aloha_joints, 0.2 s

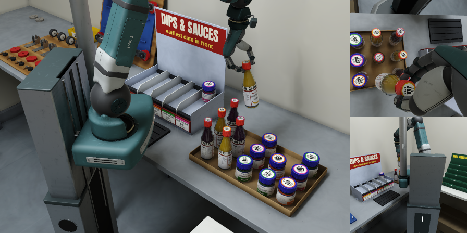R joints -42 15 100 64 -147, 443 297 350, 60 9 -79, -79 -11 -61, 24, tips 15 27 123, 24 65 125, 7 67 124. Torso joints 742. Base. Camera 390 -868 963, -14 80 -58, 99 15 -3
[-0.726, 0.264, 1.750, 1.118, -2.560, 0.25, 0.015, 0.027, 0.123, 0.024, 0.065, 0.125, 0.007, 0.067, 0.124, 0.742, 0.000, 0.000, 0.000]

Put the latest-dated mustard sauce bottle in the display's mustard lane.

[-0.860, 0.225, 1.748, 1.132, -2.296, 0.10, 0.016, 0.036, 0.121, 0.022, 0.058, 0.122, 0.006, 0.061, 0.122, 0.742, 0.000, 0.000, 0.000]
